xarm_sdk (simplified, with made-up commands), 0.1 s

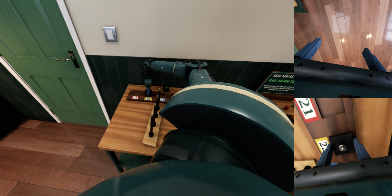R 449 -576 46, 1 0 -100, 50 -87 1, 54. L 292 438 220, 0 0 -100, -12 99 0, 110. Base. Head -53 40. Camera 81 -68 501, 46 -61 -64, -80 -60 0
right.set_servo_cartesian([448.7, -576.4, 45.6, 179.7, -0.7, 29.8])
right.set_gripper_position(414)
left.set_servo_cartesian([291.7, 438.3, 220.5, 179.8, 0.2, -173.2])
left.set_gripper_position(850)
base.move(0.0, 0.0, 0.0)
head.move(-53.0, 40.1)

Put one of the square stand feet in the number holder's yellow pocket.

right.set_servo_cartesian([441.5, -573.8, 39.8, 179.7, -0.8, 29.8])
right.set_gripper_position(309)
left.set_servo_cartesian([291.3, 438.5, 220.5, 179.8, 0.3, -173.2])
